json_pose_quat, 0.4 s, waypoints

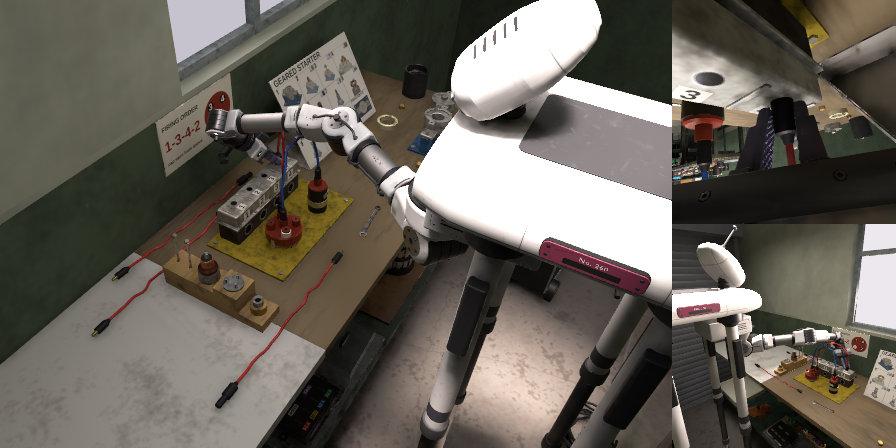R 820 -299 122, -35 -60 -72, 87 -50 0, 20. Base. Camera 30 824 1145, 34 -65 -68, -87 -49 4
{"arm": {"position": [0.820, -0.299, 0.122], "rotation": [0.188, 0.802, 0.465, -0.324], "gripper": 0.020}, "base": [0.000, 0.000, 0.000]}

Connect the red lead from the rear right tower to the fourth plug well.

{"arm": {"position": [0.819, -0.299, 0.124], "rotation": [0.184, 0.802, 0.466, -0.326], "gripper": 0.030}, "base": [-0.001, 0.000, 0.000]}
